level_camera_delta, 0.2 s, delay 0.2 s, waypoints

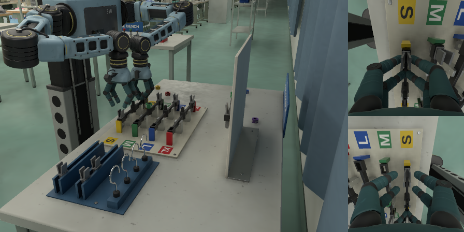R -194 404 1045, -1 100 0, -95 -1 32, 31, tips 19 -24 130, 19 24 130, -19 22 131, -19 -22 131. L -136 448 1227, 0 100 0, 95 0 -30, 9, tips 18 13 130, 19 -12 130, -19 -6 128, -19 6 128. Base. Camera 523, 0 40 92, 100 0 0

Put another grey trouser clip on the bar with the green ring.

R495480390500500499501t500500500i500500501m500501500r500498501 L499493499500500500491t500475486i500537474m500531478r500470478 B500500500
